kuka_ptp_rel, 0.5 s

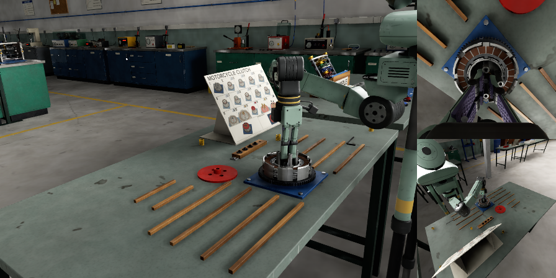R joints 6 103 -69 127 113 -99 79, 404 304 89, 0 0 -100, 71 -70 0, 9. Torso joints 607. Base. Camera -47 1216 468, 60 -73 -31, -78 -63 -4

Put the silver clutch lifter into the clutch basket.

PTP_REL {A1 0.44, A2 0.07, A3 -0.38, A4 0.39, A5 -0.12, A6 0.68, A7 -0.19}
GRIP(24.2)
